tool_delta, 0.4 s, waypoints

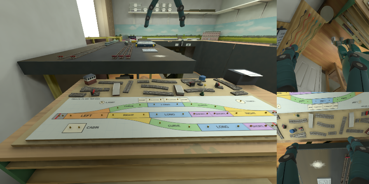R 106 -44 497, 1 100 0, -100 1 -2, 126, tips 0 -75 146, 12 74 147, -12 74 147. L -388 -89 -228, 0 100 0, 79 0 61, 126, tips 0 75 145, 12 -74 147, -12 -74 147. Base. Head -43 30. Camera 253, 0 49 87, 100 0 0

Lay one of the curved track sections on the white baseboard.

R503502535500500479482t500512500i500488500m500488500 L500500500 E501500
